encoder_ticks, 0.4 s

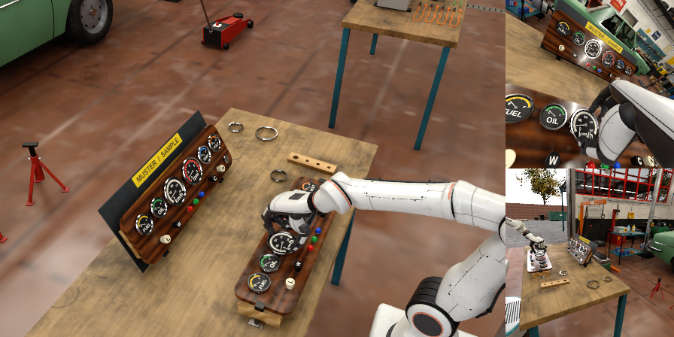R joints 13 -21 136 -17 31 5, 488 -93 84, 4 -1 -100, 94 -33 4, 40, tips 20 24 171, 22 109 174, 9 62 105, -14 57 94, -30 55 85. Torso joints 391. Base. Camera 210 843 1114, 29 -72 -62, -92 -40 3
2196,1804,3597,1857,2399,2108,40,20,24,171,22,109,174,9,62,105,-14,57,94,-30,55,85,391,0,0,2048

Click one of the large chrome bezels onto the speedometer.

2197,1810,3575,1855,2448,2084,43,24,26,177,20,118,180,9,62,105,-14,57,94,-30,55,85,390,0,0,2048
